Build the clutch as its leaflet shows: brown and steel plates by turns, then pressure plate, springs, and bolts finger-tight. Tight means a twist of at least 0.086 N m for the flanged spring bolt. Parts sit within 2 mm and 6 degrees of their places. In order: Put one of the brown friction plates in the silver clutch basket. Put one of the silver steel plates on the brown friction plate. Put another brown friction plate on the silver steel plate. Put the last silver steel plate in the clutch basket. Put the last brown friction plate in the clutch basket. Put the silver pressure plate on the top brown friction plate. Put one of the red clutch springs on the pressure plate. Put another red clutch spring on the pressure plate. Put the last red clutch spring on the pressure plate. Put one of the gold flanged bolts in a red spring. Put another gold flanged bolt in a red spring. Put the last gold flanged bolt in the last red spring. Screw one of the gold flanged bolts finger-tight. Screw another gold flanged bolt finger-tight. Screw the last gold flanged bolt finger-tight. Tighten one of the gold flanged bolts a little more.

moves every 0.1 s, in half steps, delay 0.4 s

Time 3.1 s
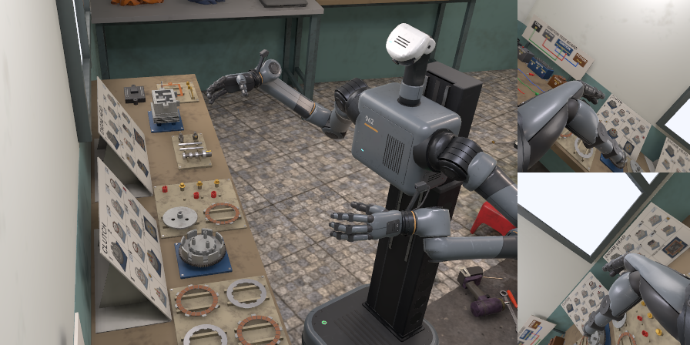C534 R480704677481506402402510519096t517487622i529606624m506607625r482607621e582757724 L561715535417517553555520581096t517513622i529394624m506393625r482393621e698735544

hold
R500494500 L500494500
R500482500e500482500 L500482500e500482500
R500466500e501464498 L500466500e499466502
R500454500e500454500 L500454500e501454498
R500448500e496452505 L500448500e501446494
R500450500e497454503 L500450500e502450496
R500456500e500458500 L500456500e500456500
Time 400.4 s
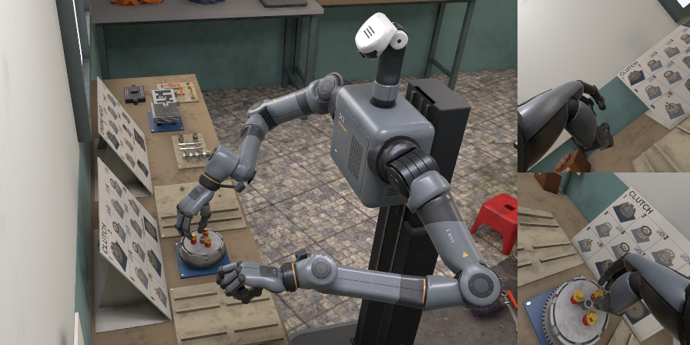C534 R462761568496600497427495432023t517527624i525566624m506566625r487540567e512722671 L490736485435576496575565504013t517474608i526433610m506456575r487460567e628723480

hold
hold
hold
hold
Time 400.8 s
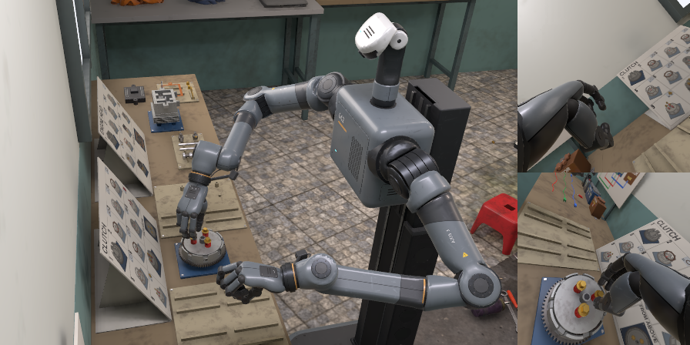C534 R462761568497600495465494406023t517527624i525566624m506566625r487540567e508711676 L490737485435576496575565504013t517474608i526433610m506456575r487460567e628723480

hold
R502502502
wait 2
R500500500
hold
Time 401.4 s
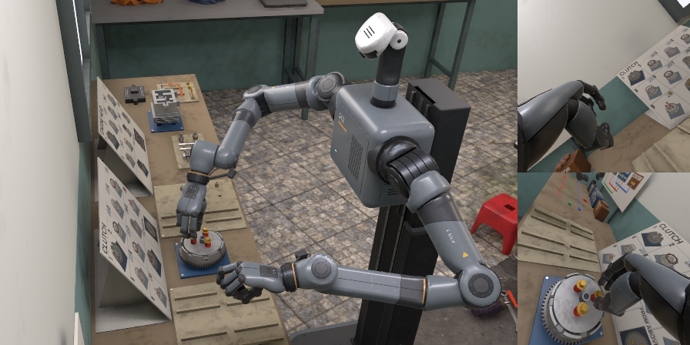C534 R462761568498600495467494406023t517527624i525566624m506566625r487540567e508710676 L490737485435576496575565504013t517474608i526433610m506456575r487460567e628723480

R500502500t500501500m500499500
R498506500500506500500
R498512500500512500500t500501500i500499501e500504498
R498512500500514498500t500504499i500499500m500498499e502506498
R498508500500512500500t500503500i500498500m500497500
R500506498t500505500i499494500m500495500
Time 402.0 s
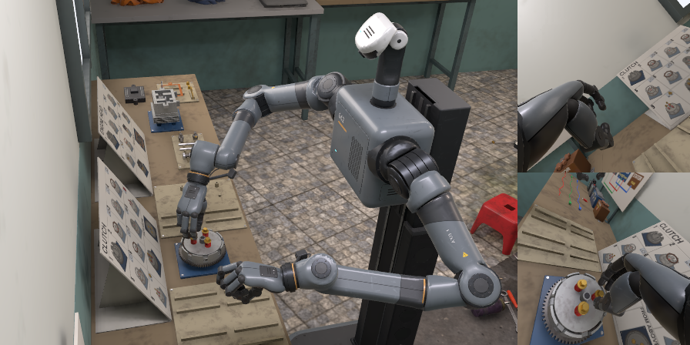C534 R462761569498600495467494406023t517527624i525566624m506566625r487540567e508710676 L490737485435576496576565504013t517474608i526433610m506456575r487460567e628723480

R502502498500502500500i500495500
Rt500504500i499495500m500495500
Rt500499500i499494500m500495500
Rm500500499
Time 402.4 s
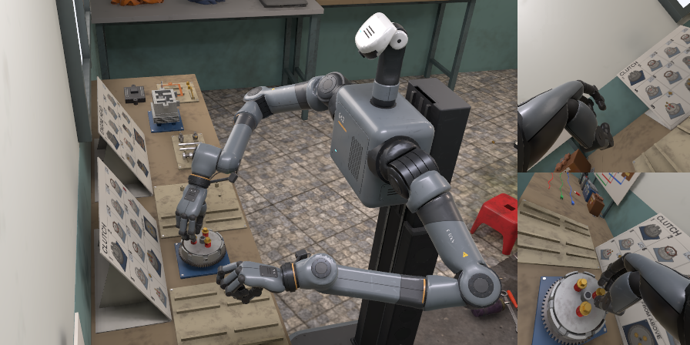C534 R461763569498600495459495409019t517530623i525565625m506565624r487540567e508712676 L490736485435576496575565504013t517474608i526433610m506456575r487460567e628723480

Rt500501500i500498500m500498499
Rt500508498i500497498m500496498r500500499
R500502502500504500500r500500498
R500504502500524500500m500495499r500500497
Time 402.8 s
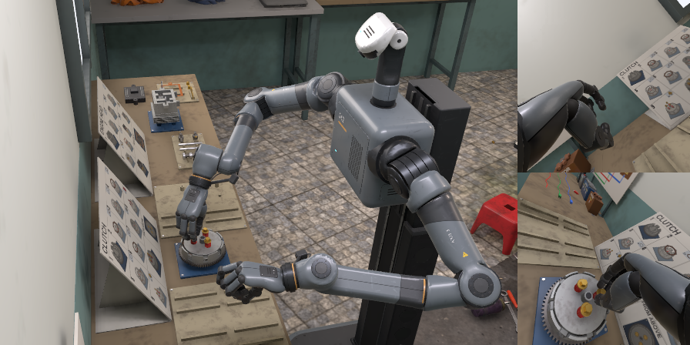C534 R461763568498600495458494410010t517533624i525559625m506560625r487540567e509713675 L490737485435576496576565504013t517474608i526433610m506456575r487460567e628723480

R500504500502546498500m500495498
R500504500502556498500
R500504500500558500500t501505499i500497500m500494498r500500499
R500504500500558500500t502506498i500497499
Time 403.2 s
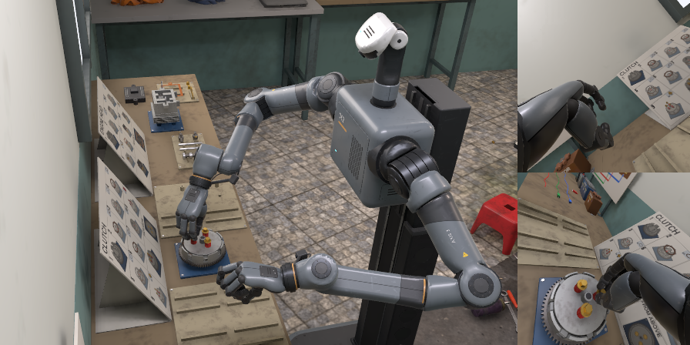C534 R461763568497600495454494411006t517535623i524556624m506559625r487540565e509713675 L490737485435576496575565504013t517474608i526433610m506456575r487460567e628723480

R500504500500558500500t503507498r500501499
R498506500502558500500t503505499
R498506500502554498500t503507498e500526456
R498506500500534498500
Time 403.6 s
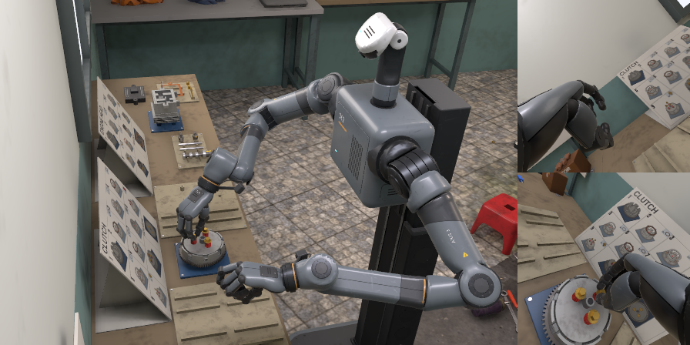C534 R462763568496600496423495437006t516535623i524556624m506559625r487540563e512721672 L490737485435576496576565504013t517474608i526433610m506456575r487460567e628723480

R500506502500514500500t502509497m500493497r500500499
Rt501506499i500500501m500495498
hold
R500500500500500500500t500505499i500499500r500500501
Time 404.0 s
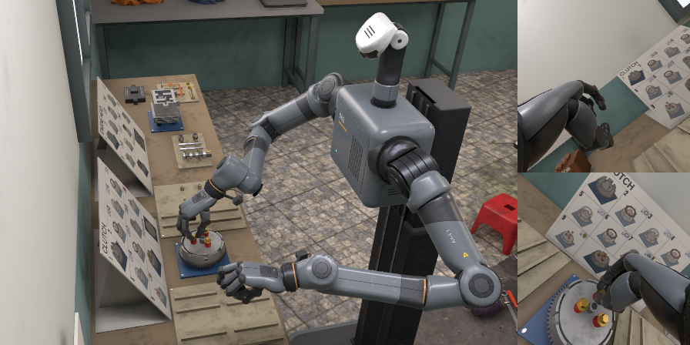C534 R461763568495600498405495469006t517535623i524556624m506558625r487541563e513729663 L490736485435576496575565504013t517474608i526433610m506456575r487460567e628723480

hold
Rt500507498i500496499m500493497
hold
Rt500508498r500500499
R500502502t500503499i500499499m500497499
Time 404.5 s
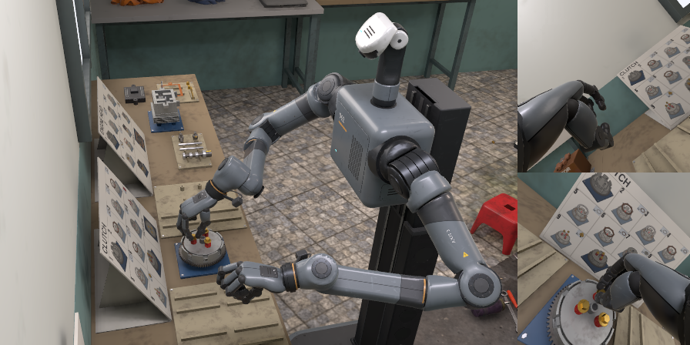C534 R461763568494600498403494475006t518535623i524556625m506558625r487541562e513729662 L490737485435576496575565504013t517474608i526433610m506456575r487460567e628723480

R500504502500500498500t500499500i500501500m500501500r500500501
Ri500502500r500500501
Rt500498500i500502500m500502500
Rt500497500i500503500m500503500
Rt500495500i501506500m500506500
Rt499492500i501510500m500508500r500499502
Rt499492500m500505500r500499503
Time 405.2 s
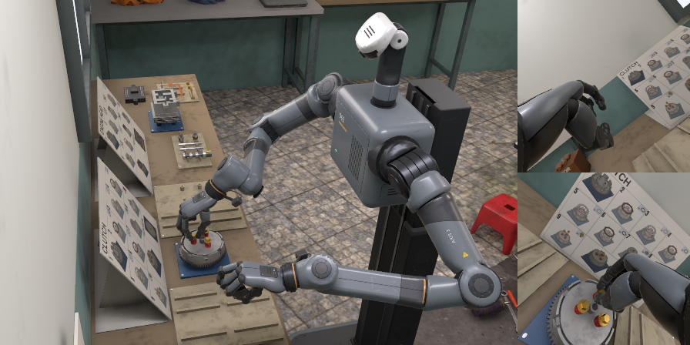C534 R461763568495600498403495475007t518534623i524557625m506559625r487541563e513729662 L490736485435576496575565504013t517474608i526433610m506456575r487460567e628723480

Rt499493500i500504500m500502500
Rt499493501
Rt499493501i500499500r500500501
hold
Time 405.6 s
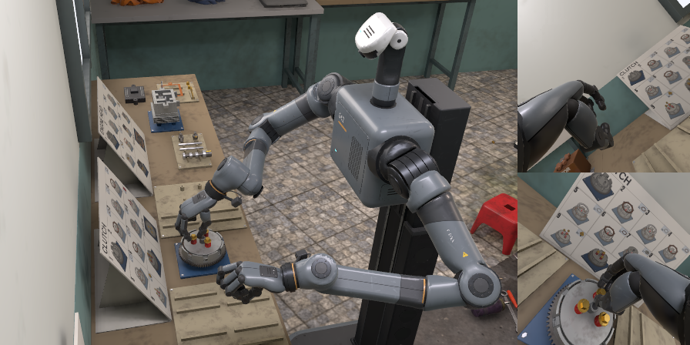C534 R461764568495600498403495475018t518530623i525563625m506565625r487541563e513729662 L490737485435576496576565504013t517474608i526433610m506456575r487460567e628723480

R502496500t498493501
R502494502
R500492500t499499501
R500492500t501504500
R500494500t501505500
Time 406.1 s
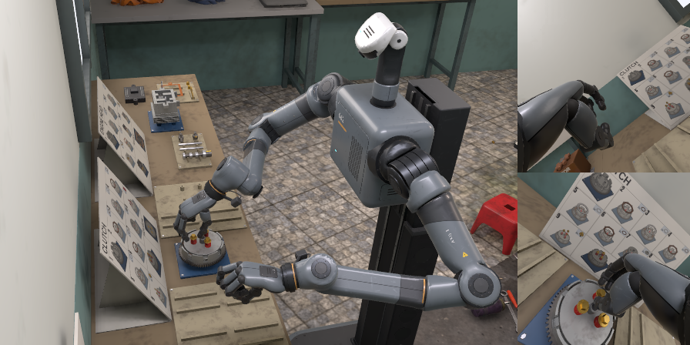C534 R461763568495600498403495475024t517527623i525567625m506567625r487540566e513729662 L490737485435576496576565504013t517474608i526433610m506456575r487460567e628723480

Rt501504500
hold
hold
R500496500500484500500
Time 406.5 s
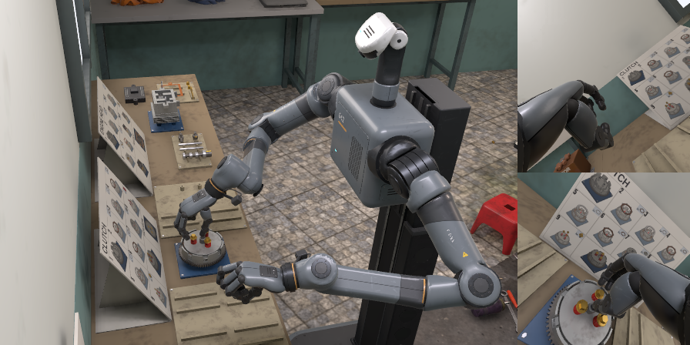C534 R461762568495600498403495475028t516523624i525567625m506567625r487540566e513729662 L490737485435576496576565504013t517474608i526433610m506456575r487460567e628723480

R502494500500466500500
R502496502500450502500
R504498504500438502500
R504498504500432500500
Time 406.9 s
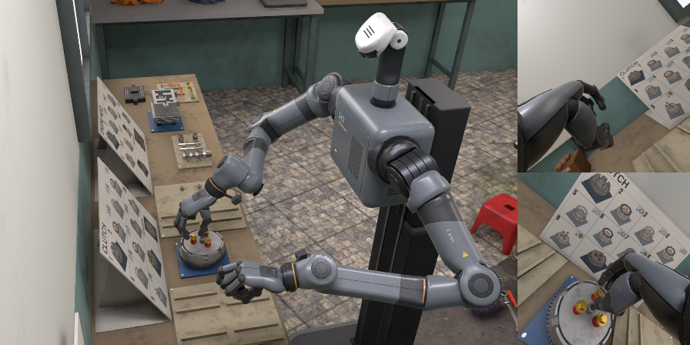C534 R461762568495600498404495473024t517527624i525567625m506567625r487540566e513729662 L490737485435576496576565504013t517474608i526433610m506456575r487460567e628723480

R502498502498430500500
R500498502498434500500
R500500502498442500500
R500498500498464500500e483464506
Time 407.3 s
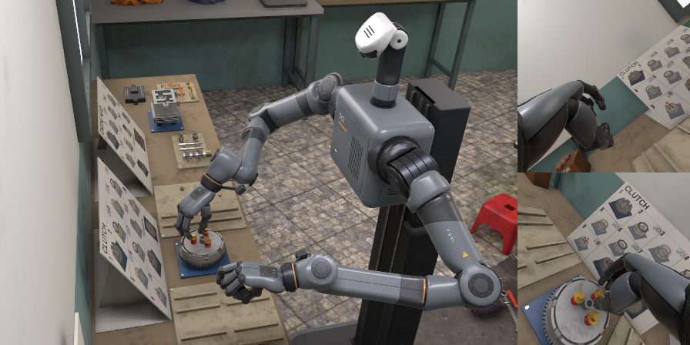C534 R462761568496600497423495437024t517527624i525567625m506567625r487540566e513724670 L490736485435576496575565504013t517474608i526433610m506456575r487460567e628723480

R500498500
hold
hold
R498506502500498498500t500502500
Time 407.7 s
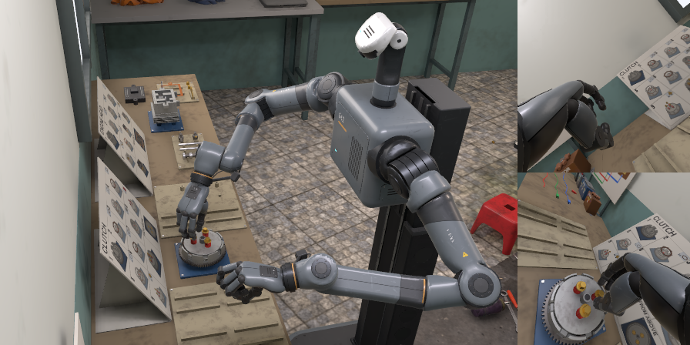C534 R462761569497600495456495411024t517527624i525567625m506567625r487540566e509714675 L490737485435576496575565504013t517474608i526433610m506456575r487460567e628723480

R496514502500496498500i500499500m500498500
R498514500500496500500t500505499i500498500
R500512500500496500500m500497500
Rt500505500i500496500m500495500
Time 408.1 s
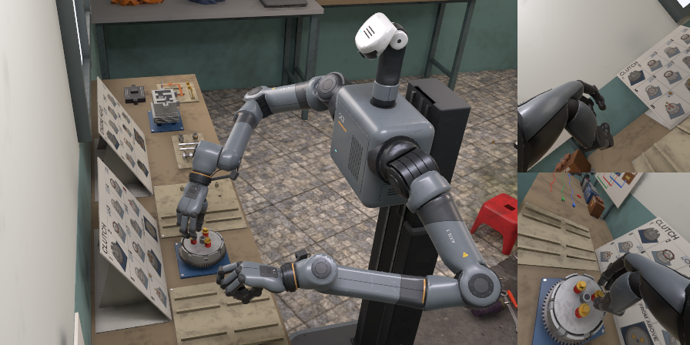C534 R462761568497600495461494408024t517527624i525567625m506567625r487540566e508712676 L490737485435576496575565504013t517474608i526433610m506456575r487460567e628723480

Ri500496500m500495500
Rt500503500i500495500m500495500
Rt500499500i500495500m500500499
Ri500495500m500501499
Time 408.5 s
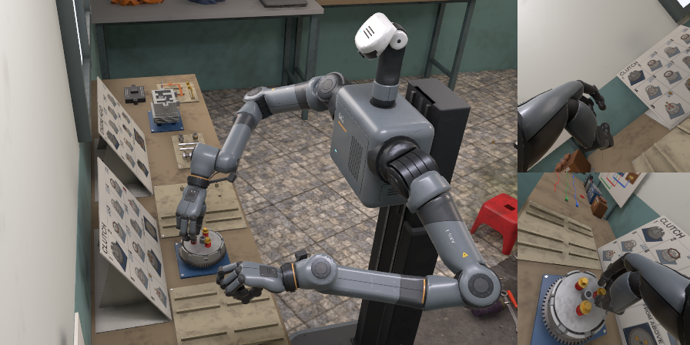C534 R461764569498600495464495407017t517531623i525565625m506564625r487540566e508712675 L490737485435576496576565504013t517474608i526433610m506456575r487460567e628723480

Rt500502500i500499500m500498500
Rt501509498i500498499m500495499r500500499
R500502500502504500500r500500497
R500502500502524500500t500507498i500497499m500495498
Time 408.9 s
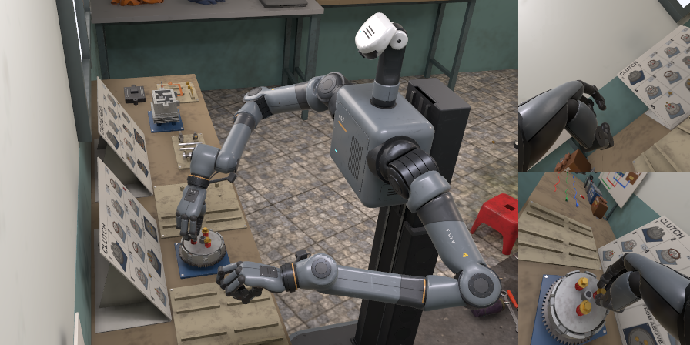C534 R461764569498600495464494407012t517533624i525560625m506561625r487540566e508712675 L490737485435576496576565504013t517474608i526433610m506456575r487460567e628723480

R500504498500544500500i500497499
R500504498500554500500t500504499r500500499
R500504498500558500500t501505498
R500504498500558500500t502506498m500495498 L498500500
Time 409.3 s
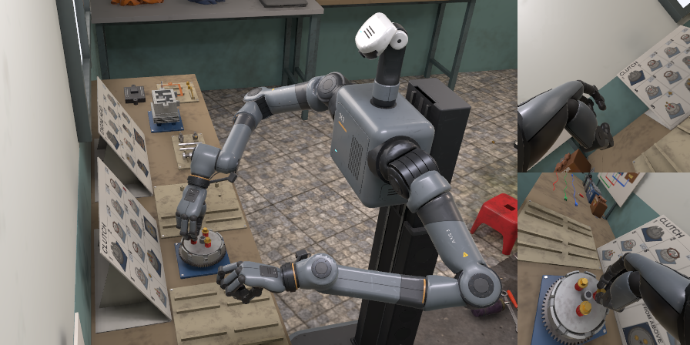C534 R461763569498600496460495408007t517536623i525558624m506560624r487540565e508712675 L490736485435576496575565504013t517474608i526433610m506456575r487460567e628723480

R498504498500558500500t502507498i500498499m500494498r500501499
R498504500500558500500t502505499i500499500m500495498
R498506500502554500500
R498504500502534500500t502507498
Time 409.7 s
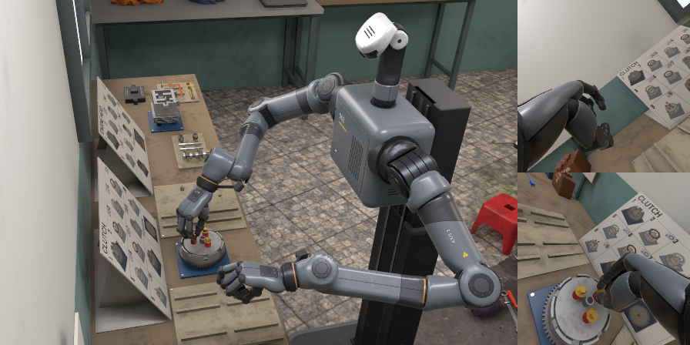C534 R462763568496600496427495432006t516536623i524557624m506560624r487540563e512720673 L490736485435576496575565504013t517474608i526433610m506456575r487460567e628723480

R498504500500514500500t502509498i500497499m500496499
hold
Rt503511497i500496498m500495498r500500499
R498500500t504512496i500495498m500494497
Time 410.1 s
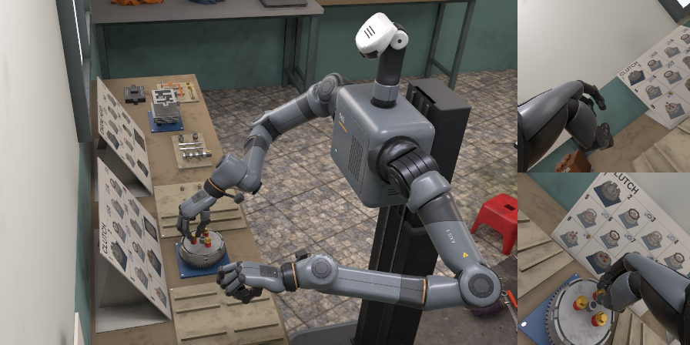C534 R462763568495600498406494465007t515535623i524558624m506559624r487541562e514729665 L490736485435576496575565504013t517474608i526433610m506456575r487460567e627723480

Rt504513496i500494498m500493497
hold
Rt504515495i499493498m500492497r500500499
Rt503514496i500494498m500493497
R498502500t501506499i500498499m500497499
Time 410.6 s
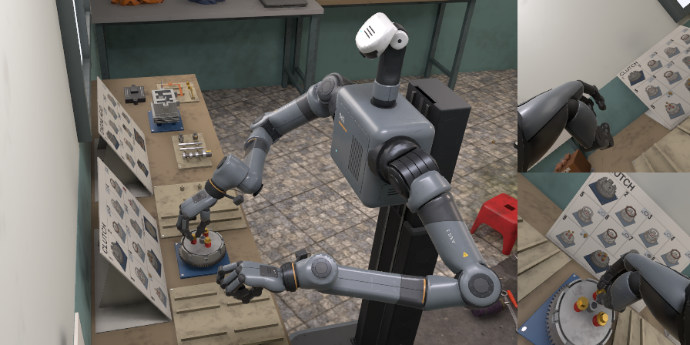C534 R462763568495600498405494468006t515536623i524557624m506559625r487541562e514730663 L490736485435576496575565504013t517474608i526433610m506456575r487460567e627723480

Rt500499500i500501500m500501500r500500501
R500504500i500502500m500502500
Rt500498500i500502500m500503500
Rt500498500i500502500m500503500
Rt501495500i500505500m500505500
Rt502493500i501506500m500505500r500499502
Rt503493500r500499504
Rt502493500
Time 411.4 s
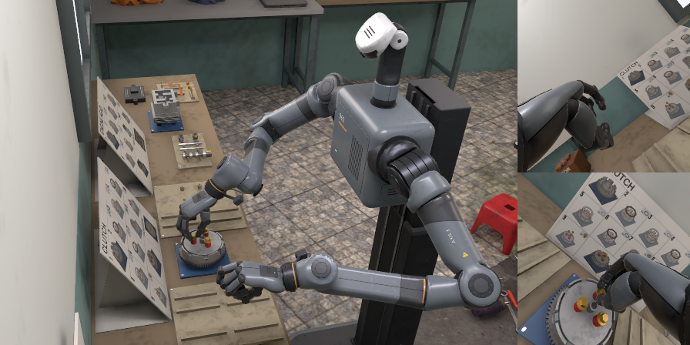C534 R462763568495600498405494468009t514534623i525559624m506560625r487541562e514730663 L490736485435576496575565504013t517474608i526433610m506456575r487460567e627723480

Rt502493501i500502501r500500503
Rt501493501
R500498500
Rt500493502
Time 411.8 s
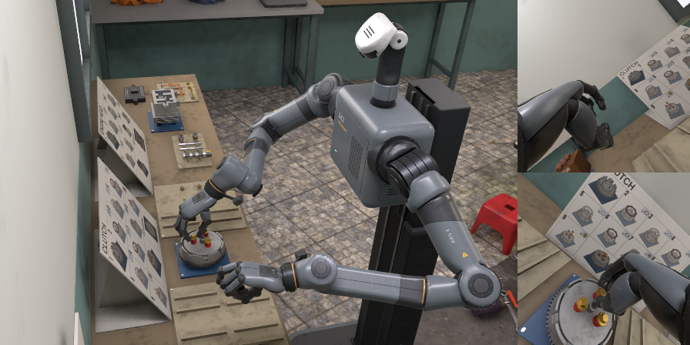C534 R461764568495600498405494468019t516530623i525565624m506566625r487540564e514730663 L490737485435576496576565504013t517474608i526433610m506456575r487460567e627723480

R502494500t499494502
R502492500
R500492502t499501500
R498494500t499505499
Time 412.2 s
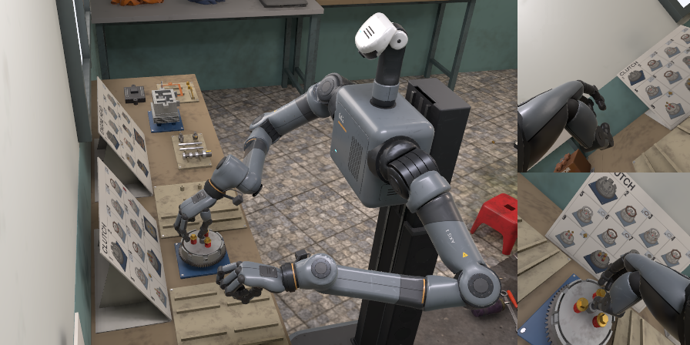C534 R461763568495600498405494468024t518526623i525567625m506566625r487540567e514730663 L490737485435576496576565504013t517474608i526433610m506456575r487460567e627723480

R500496500
hold
R500500500
R500500500500498500500t500501500
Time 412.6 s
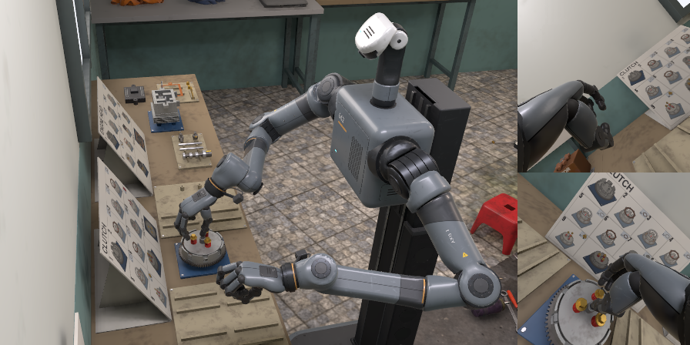C534 R461762568495600498405494468028t517522625i525567625m506566625r487540567e514729663 L490737485435576496575565504013t517474608i526433610m506456575r487460567e627723480

R500498500500486500500
R502494502500470500500
R504494502500440500500
R504498504500410500500
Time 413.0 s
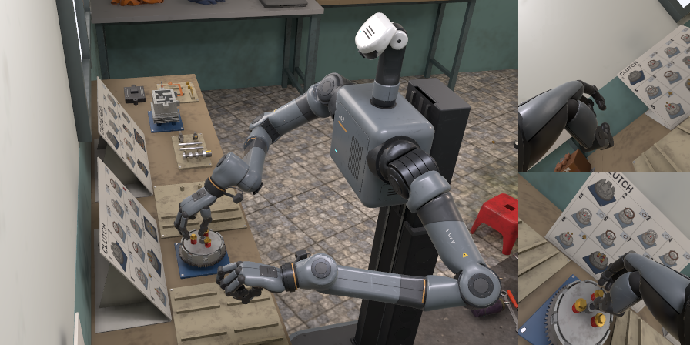C534 R461762568495600498405494468024t517526624i525567625m506566625r487540567e514729663 L490736485435576496575565504013t517474608i526433610m506456575r487460567e627723480

R502498504498410500500
R500498504498428500500
R498498502498456500500
hold
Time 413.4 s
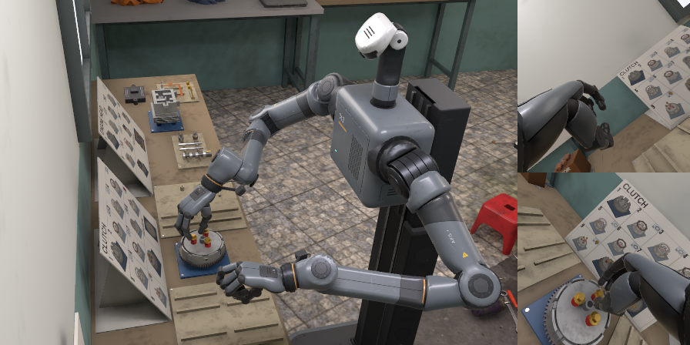C534 R462761568496600498422495437023t517527624i525567625m506566625r487540567e513725669 L490737485435576496575565504013t517474608i526433610m506456575r487460567e627723480

hold
hold
R500506500t500501500i500499500m500499500
R498512500i500498500
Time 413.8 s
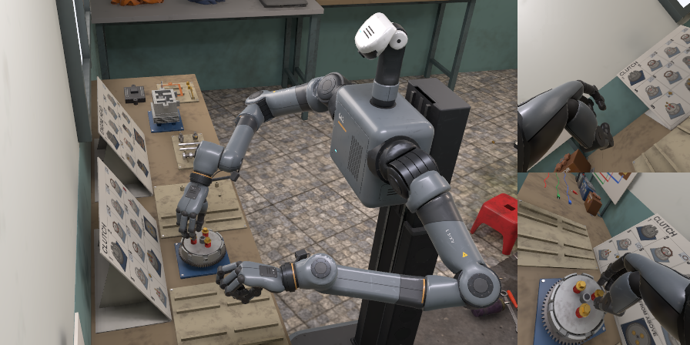C534 R462761569497600495457495410023t517527624i525567625m506566625r487540567e510715675 L489737485435576496576565504013t517474608i526433610m506456575r487460567e627723480

R498514500t500501500
R500512500t500503500i500496500m500497500
Rt500505500i499493500m500495500
Rt500505500m500495500
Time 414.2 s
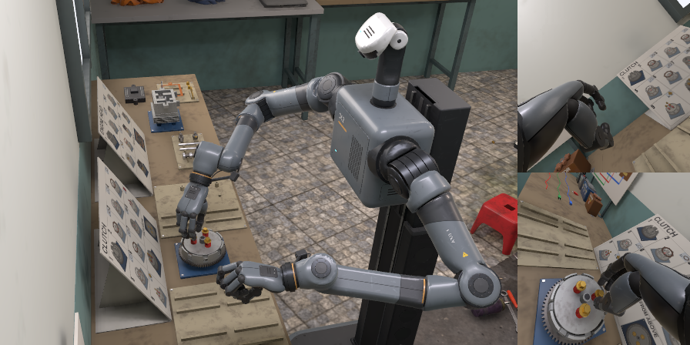C534 R462762569498600495457495410022t517528624i525566625m506566625r487540567e510715675 L490736485435576496575565504013t517474608i526433610m506456575r487460567e627723480

Rt500505500i499493499m500495500
Rt500505500i500498499m500500499
Rt500501499i500498499m500499499
Rt501506498i500496499m500496499r500500499
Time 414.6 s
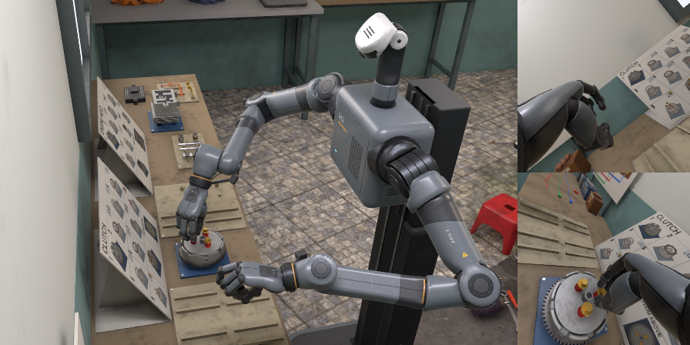C534 R462764569498600495457495410014t517531624i525561625m506562625r487540567e510716675 L490736485435576496576565504013t517474608i526433610m506456575r487460567e627723480

Rm500496499r500500498
R500502500500504500500m500496499
R500502500500524500500t500504499m500496498r500500498
R500504500500546498500i500497499
R500504500502556498500t500505498m500495498e514536483
